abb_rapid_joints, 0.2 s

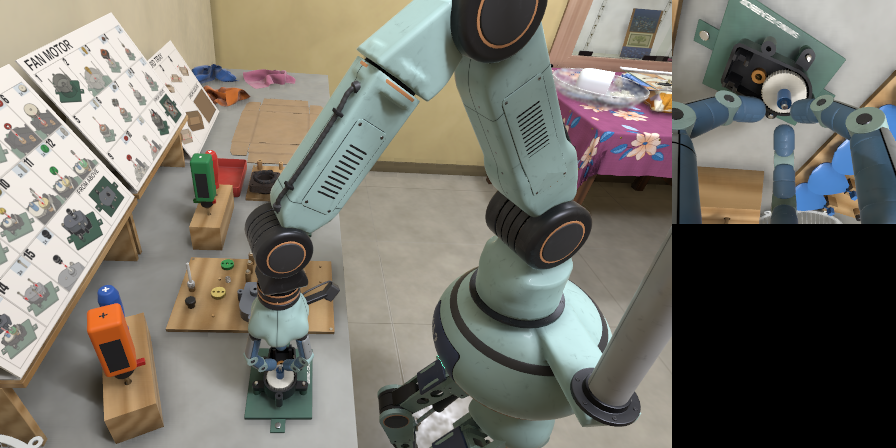R joints -16 20 120 -3 33 -70, 384 118 84, 0 0 -100, 1 100 0, 20, tips 0 -25 138, 13 7 143, -12 7 143. Torso joints 276. Base. Camera 357 527 671, -9 -80 -60, -100 5 8
MoveAbsJ [-16.3,20.3,119.6,-3.4,32.9,-70.3], vmax, fine, tool0;
g_MoveTo 19.8;
Set_thumb [0.0,-24.5,137.6];
Set_index [12.7,7.3,143.1];
Set_middle [-12.5,7.3,143.1];
Set_torso [276.3];
Set_base [0.0,0.0,0.0];

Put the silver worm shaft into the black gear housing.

MoveAbsJ [-15.0,19.9,119.9,-3.1,32.8,-68.8], vmax, fine, tool0;
g_MoveTo 26.1;
Set_thumb [0.0,-26.5,139.6];
Set_index [16.7,9.3,146.1];
Set_middle [-16.5,9.3,146.1];
Set_base [-0.1,0.0,0.0];
